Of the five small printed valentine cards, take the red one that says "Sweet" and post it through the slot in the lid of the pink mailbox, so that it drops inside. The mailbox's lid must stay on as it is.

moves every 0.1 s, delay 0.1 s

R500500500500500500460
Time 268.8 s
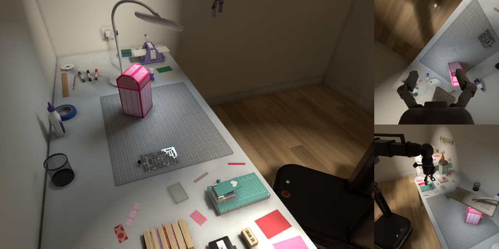C539 R529574521500600500459500409070e553525512

R498500493500501500460
R496500483500502500460
R493500469501504499460
R489500456501505499460
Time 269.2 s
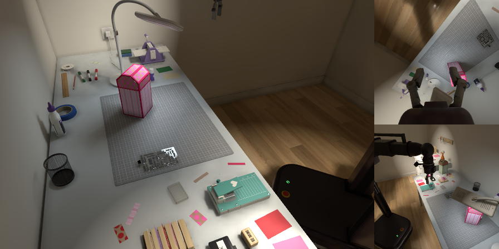C539 R528574516500600501457501410044e552525509

R487500450501506499500
R488500449501507499500
R488500449501507499500
R488500448500506499500
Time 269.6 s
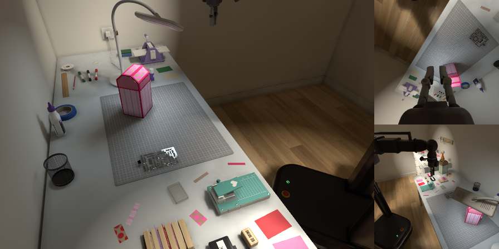C539 R523574494502600503449504414011e547525491

R487500448500506499500
R487500449500507499500
R487500449500507499500
R488500449500506499500
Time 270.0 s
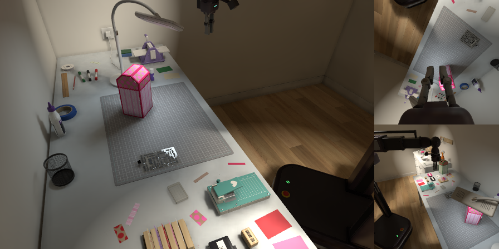C539 R518574472504600504440505420011e541525471

R488500449501506499500
R488500449501507499500
R487500449500507499500
R487500449500506499500
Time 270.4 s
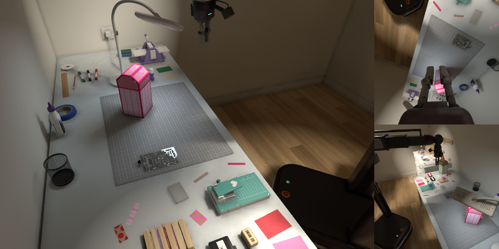C539 R512574446506600505432508427011e533525446

R487500449500506499500
R488500449501506498500
R488500449501507498500
R487500449500507499500
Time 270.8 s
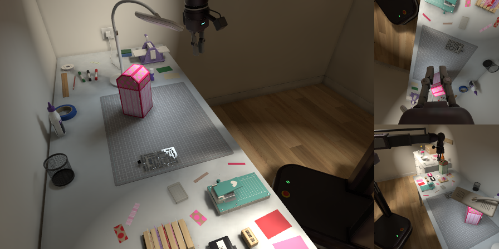C539 R506574424509599506425511434011e526525426

R487499449500506499500
R488499449501506499500
R488500449501506499500
R488500449500507499500
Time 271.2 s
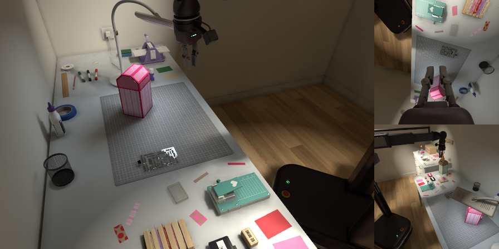C539 R501574401511599506420512442011e519525406

R487500449500507499500
R487499449501506499500
R488500449501506499500
R488500449501507499500
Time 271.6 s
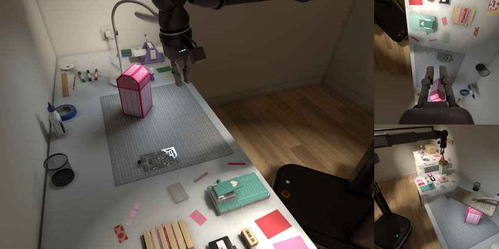C539 R496574381513599507415514449011e514525390

R488500449500507499500
R488500449500506499500
R487500449501506499500
R487500449501506499500
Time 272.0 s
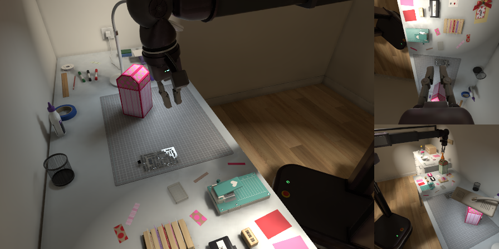C539 R490573356515599507410516459011e505525364

R489500455500506499500
R492499466500504499500
R496499480500502499500
R498500493500501500500
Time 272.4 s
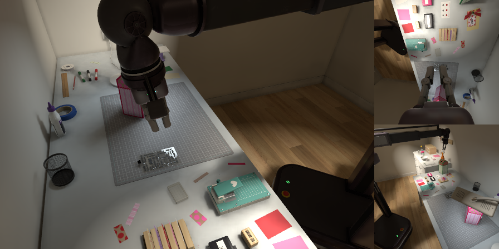C539 R487573341517598506408518465011e501525351

R500500500
hold
hold
hold
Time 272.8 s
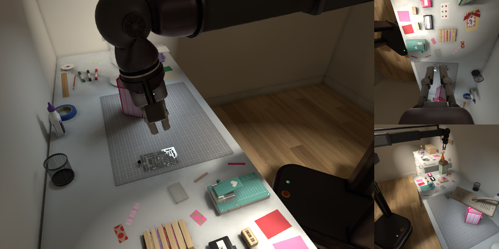C539 R487573340517598506408518466011e500525349

hold
R499502500
R499505500
R500508500e500509500
R500512500e500512501
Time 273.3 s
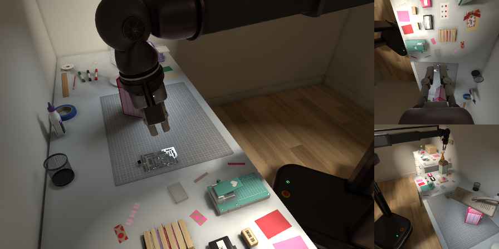C539 R487575340516598506408518466011e500527349

R500515500e500516500
R500518500e500518500
R500521500e501520501
R500525501e501522501
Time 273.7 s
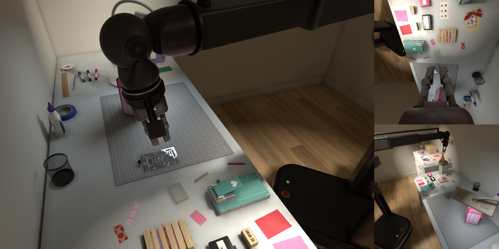C539 R487582340516598506408518466011e500533349

R500527501e501522501
R500528500e501522501
R500528500e500522500
R500528500e500522500
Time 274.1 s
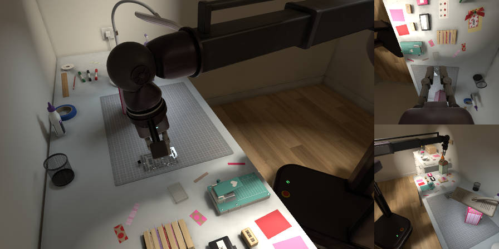C539 R487593340516599506408517465011e501545350

R500528500e500522500
R500528500e500522500
R500527500e500522500
R500529500e500522500
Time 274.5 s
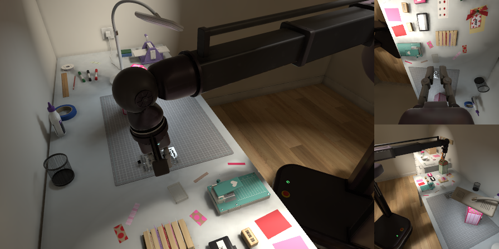C539 R487602340516599506408517465011e501553350

R500529500e500522500
R500527500e500522500
R500527500e499522500
R500528500e500522500
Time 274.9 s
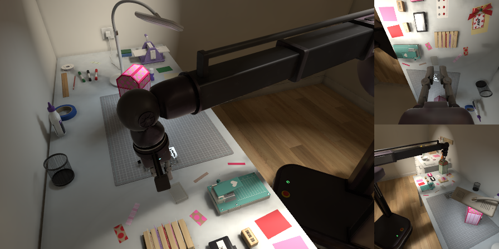C539 R487612340516599506408517465011e501563350

R500528500e500522500
R500528500e500522500
R499529500e500522500
R499527500e500522500
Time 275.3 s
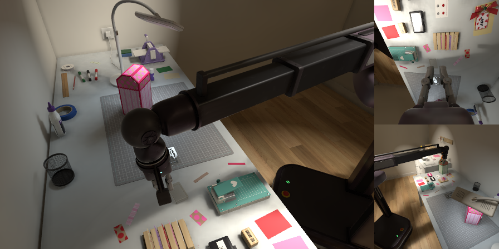C539 R487623340516599506408517465011e501575350

R500528500e500522501
R500528500e500522501
R500528500e500522501
R500527501e500522501
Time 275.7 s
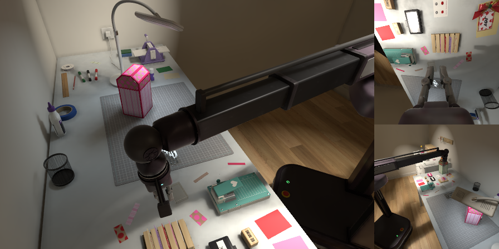C539 R487633340516599506408517465011e501585350

R500529501e501522501
R500528500e500522500
R500529500e500522500
R500528500e500522500
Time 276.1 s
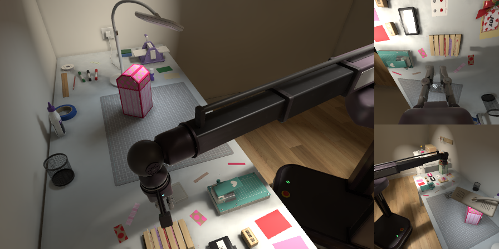C539 R487642340516599506408517465011e501593350

R500528500e500522500
R500528500e500522500
R500528500e500522500
R500528500e500522500
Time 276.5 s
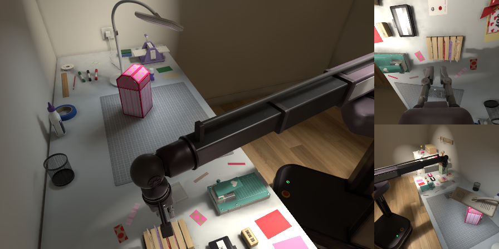C539 R487652340516599506408517465011e501603350

R500528500e500522500
R500528500e500522500
R500526500e500522500
R500523500e499522500
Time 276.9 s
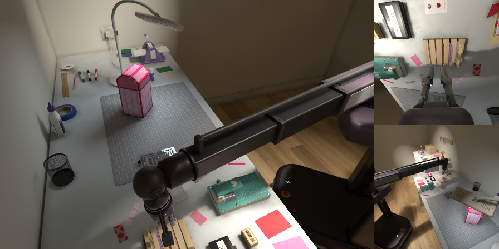C539 R487663340516599506408517465011e501615350

R500518500e499519500
R500513500e499513500
R500508500e500508500
R500504500e500504500
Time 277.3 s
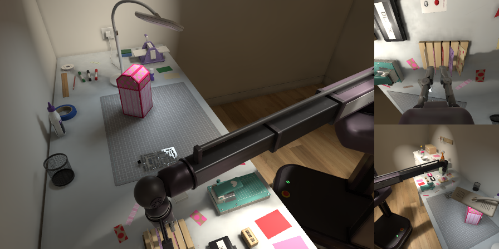C539 R487670340517598506408518466011e500622350

hold
hold
R498500501503500501500
R496500502506499502500
R495499502509498503500
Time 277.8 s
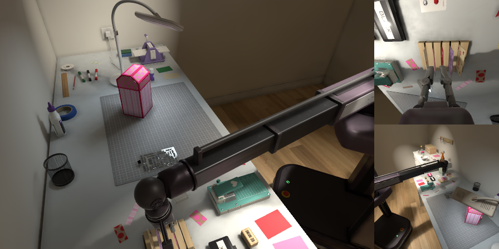C539 R486670341516598508408518466011e500622349

R494498503511497504500
R494498502510498504500
R496498501507498503500
R498499501504499501500
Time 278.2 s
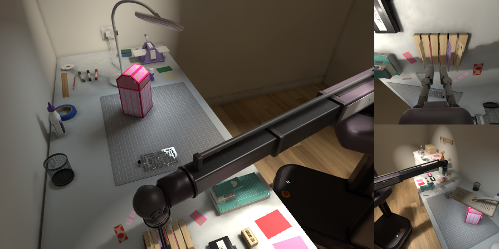C539 R484669342510597523408518465011e500622343

hold
hold
hold
R500502500
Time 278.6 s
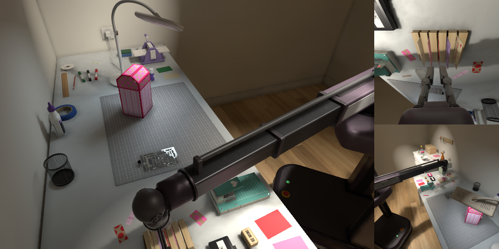C539 R483669342509596526408518465011e500622342

R500509500e500509500
R500517500e500517500
R499523500e500521501
R499523500e500522501
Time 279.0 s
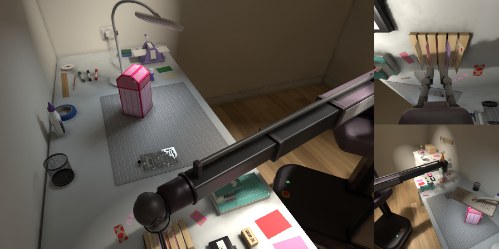C539 R483675342509596526408518465011e500628342

R500519500e500519500
R501511500e501511500
hold
hold
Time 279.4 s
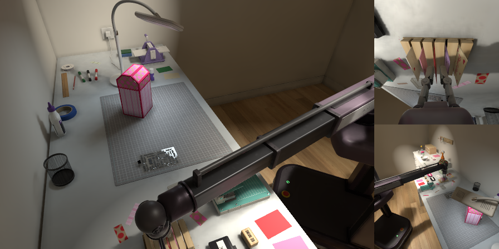C539 R483681342509596526408518465011e500634342

hold
hold
R499500500500500500489
hold
hold
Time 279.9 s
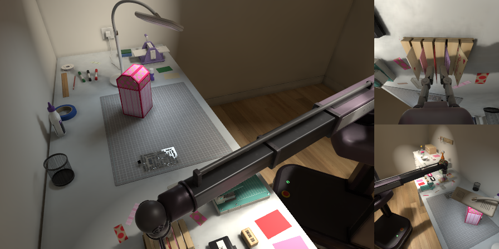C539 R483681342509596526408518465011e500634342

hold
hold
hold
hold
hold
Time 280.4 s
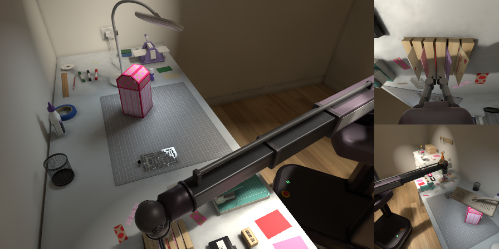C539 R483681342509596526408518465000e500634342

hold
R500497500
R500493500e501493500
R500488500e501488500
R500483500e501483501
R500479500e501480500
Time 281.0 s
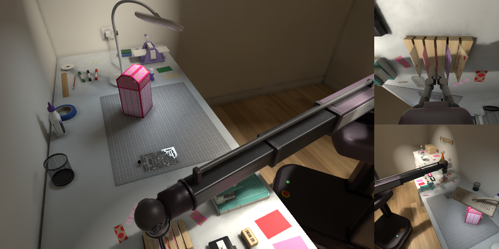C539 R483677342509596526408518465000e500629342

R500475501e500478500
R500472501e500478498
R500472500e500478498
R500472500e500478499
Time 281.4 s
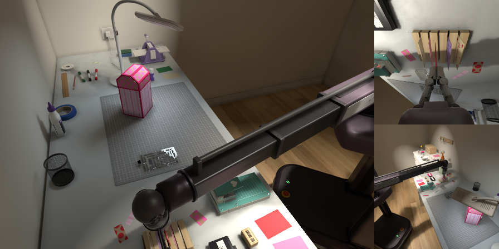C539 R483667342509596527408519465000e500619342

R500473500e501478500
R500472500e500478500
R500472500e500478500
R500472500e500478500
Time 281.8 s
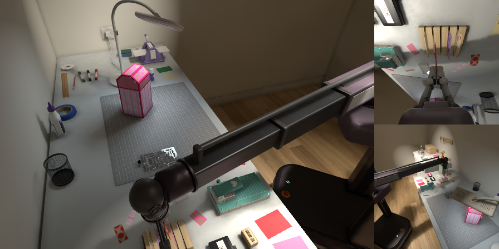C539 R483657342510596527408519465000e500609342

R500472500e500478500
R500472500e501478500
R500472500e501478500
R500473500e501478500
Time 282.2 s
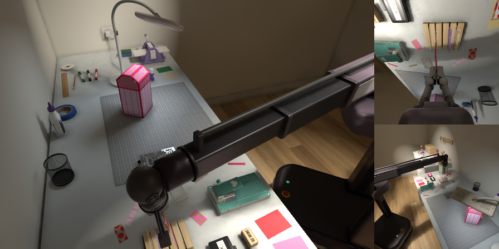C539 R483648342510596527408519465000e500601341

R500472500e500478500
R500472501e500478500
R500472501e500478500
R500472500e500478500
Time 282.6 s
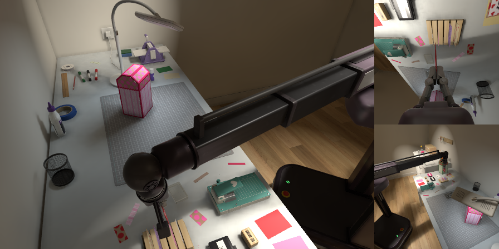C539 R483637342510596527408519465000e500589342

R500473500e500478500
R500472500e500478500
R500472500e500478500
R500473500e500478500
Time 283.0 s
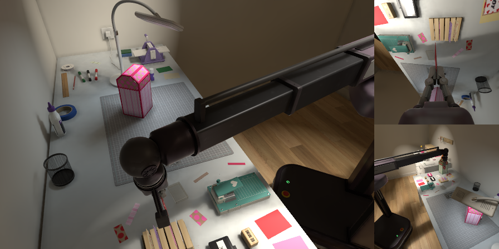C539 R483628342510596527408519465000e500581342

R500475500e501478501
R500480500e501479502
R500486500e501486502
R500493500e500493501
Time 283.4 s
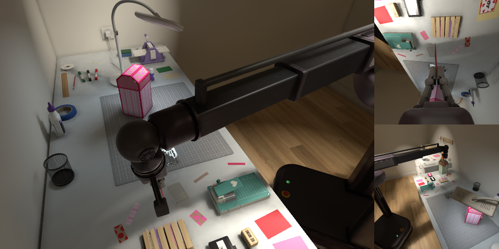C539 R483619342509596526408518465000e500572342

hold
hold
R496500511500501501500
R492500524500503501500
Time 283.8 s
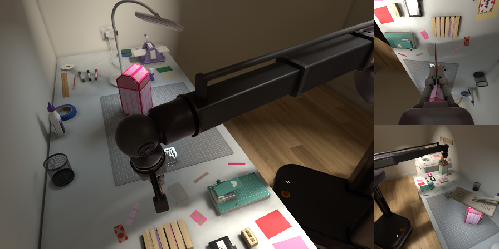C539 R483617342509596526408518465000e500570342

R488500538500505501500
R485500547500506501500
R483500552500506502500
R483500552500506502500
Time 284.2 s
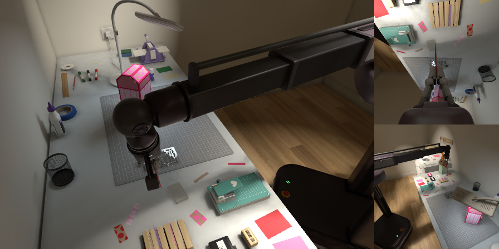C539 R478617357509596525406516471000e496570356

R484500551500507502500
R484500551500507502500
R483500552501506502500
R483500552501506502500
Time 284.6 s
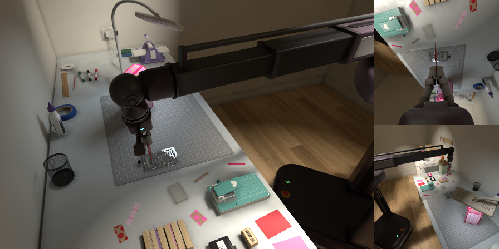C539 R471617379509597524403514481000e490570377

R484500551500507502500
R484500551500507502500
R483500551500506502500
R483500551500506502500
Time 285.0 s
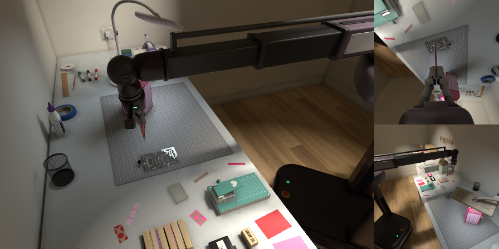C539 R464617402509597523401511491000e483570398

R484500551500506501500
R484500551501507501500
R483500551501507502500
R483500552500506502500
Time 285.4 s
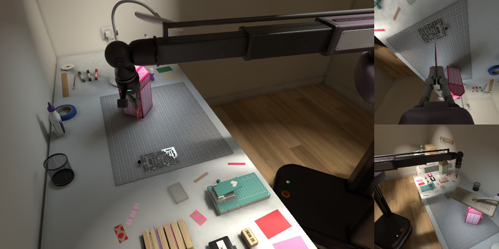C539 R456617424509597522400509501000e477570418

R483500552500506502500
R483500551500506502500
R484500551500507502500
R484500551501507502500
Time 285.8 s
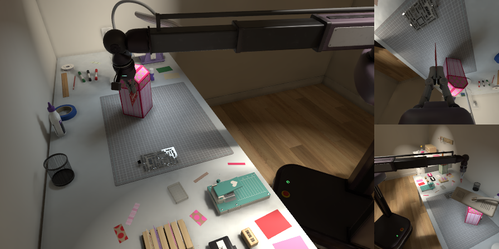C539 R449618447508597521401506510000e470570439

R483500552501506502500
R483500552500506502500
R484500551500506502500
R484500551500506502500
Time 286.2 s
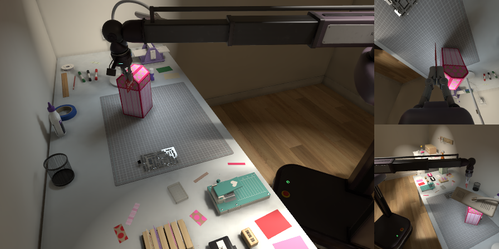C539 R441618473507598520402503521000e461570464

R483500551501507501500
R483500552501507501500
R483500551500505502500
R484500551500504502500
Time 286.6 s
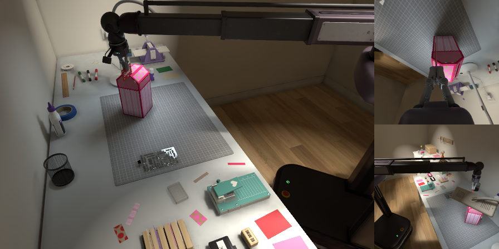C539 R433618495507598520405501531000e453570485

R484500551
R484500549
R487500541
R491500530
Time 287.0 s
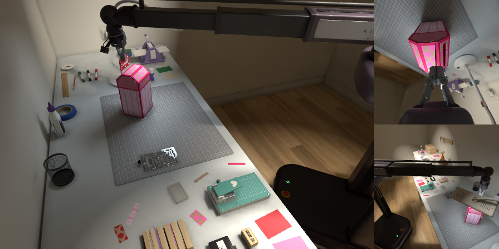C539 R427618514507598519406500533000e448570500

R495499514
R499500504
hold
hold
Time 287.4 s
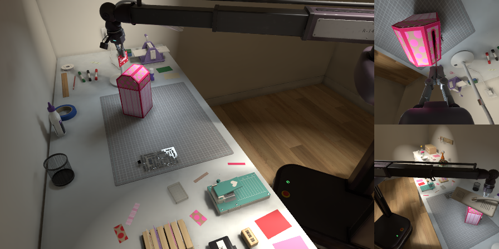C539 R424618522507598520406500533000e445570507

R500500497500499500500
R500500494500498499500
R500500495500498499500
R500500498500499500500
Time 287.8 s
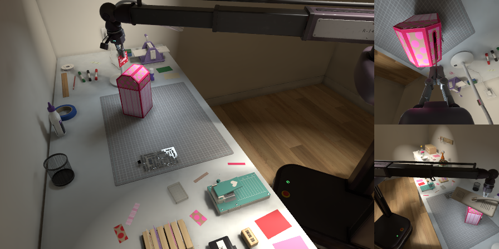C539 R424618521507598520405500531000e445570506

hold
hold
R500502500
R500509500e500509500
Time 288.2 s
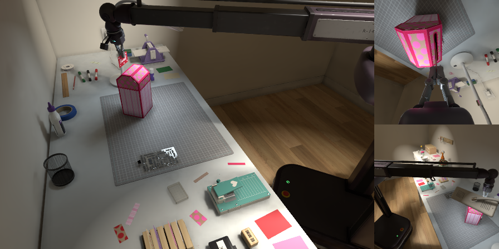C539 R424618520507598520405500531000e445570505

R500518500e500517500
R500524500e500522500
R500525500e500523500
R500522500e500522500
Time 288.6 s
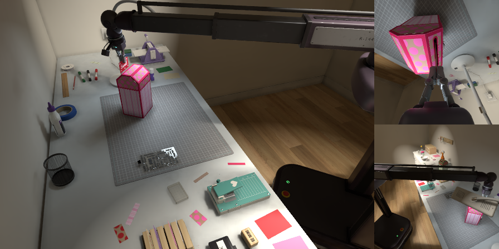C539 R424626520507598520405500531000e445577505

R500515500e500516500
hold
hold
R500499500500500500540
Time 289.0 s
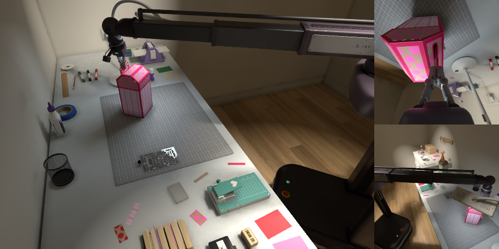C539 R424631520507598520405500531000e445583505

R500500500500500500540
R500500500500500500540
R500500500500500500540
R500500500500500500540
